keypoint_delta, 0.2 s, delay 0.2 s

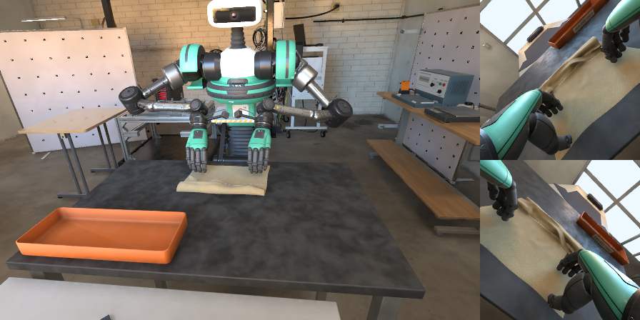R -151 420 866, 0 100 0, -1 0 -100, 50, tips 15 14 124, 21 79 125, 4 79 125, -13 80 122, -28 82 109. L 41 416 839, 0 100 -1, 28 1 96, 50, tips 15 -14 124, 21 -80 126, 4 -79 125, -12 -80 122, -27 -82 110. Base. Camera 438, -2 42 91, 100 4 0

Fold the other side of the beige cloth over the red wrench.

R500508500t500500500i500500500m500500500r500500500l500499501 L500509499502501504499500496t500500500i500500499r500500500l500500500 B500500500
